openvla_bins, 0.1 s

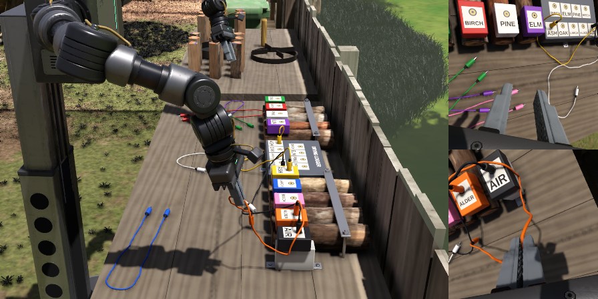R 35 114 1285, 30 80 52, -24 59 -77, 3. L 26 -344 2085, 31 95 -4, -38 9 -92, 27. Base. Camera 1701, 0 -91 -42

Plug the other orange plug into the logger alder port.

131 136 120 125 125 122 0 128 128 128 128 128 128 63 128 128 128
